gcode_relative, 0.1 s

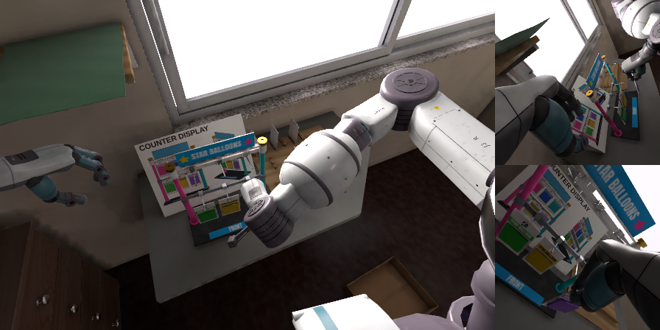R 525 192 183, 21 -24 -95, 97 14 18, 0, tips 22 46 153, 26 63 155, 9 56 79. L 524 589 417, 14 -15 -98, -67 72 -20, 36, tips 22 -30 153, 34 -86 155, 9 -86 154. Base. Camera 132 279 865, 63 -9 -77, -21 -98 -5

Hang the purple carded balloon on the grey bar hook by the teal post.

T1 G91 G1 X9.5 Y7.2 Z-2.2 A-0.1 B-0.1 C-3.4 S0.0
T2 G91 G1 X0.0 Y0.0 Z0.0 A0.0 B0.0 C0.0 S36.6
